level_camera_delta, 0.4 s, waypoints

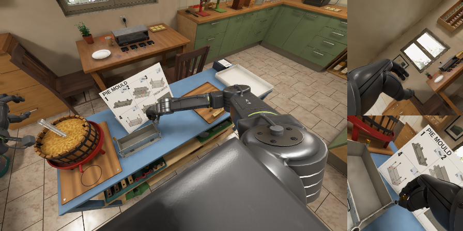R -129 602 401, -4 100 3, -85 -5 52, 5, tips 12 30 104, 20 47 105, 4 49 106, -8 36 47, -18 35 43. L -501 307 250, -29 62 73, 22 79 -57, 32, tips 13 -17 105, 20 -62 106, 5 -61 105, -8 -34 55, -18 -33 50. Base. Head -31 55. Camera 710, 0 82 58, 100 0 0

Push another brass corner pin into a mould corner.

R499524500500500500495t501514495i499492497m500491496r500500500l500500500 L500500500500500500499t500500500i499500500m500500500r500500500l501500499 B500500500 E501500
